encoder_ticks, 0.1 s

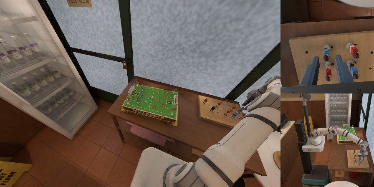R joints 32 59 46 0 75 56, 678 -388 106, 0 0 -100, -100 -3 0, 29. Torso joints 527. Base. Camera -2 181 679, 64 26 -72, 38 -92 0
2413,2722,2570,2046,2903,2689,29,527,0,0,2048

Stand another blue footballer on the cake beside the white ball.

2413,2724,2571,2046,2899,2688,29,527,0,0,2048
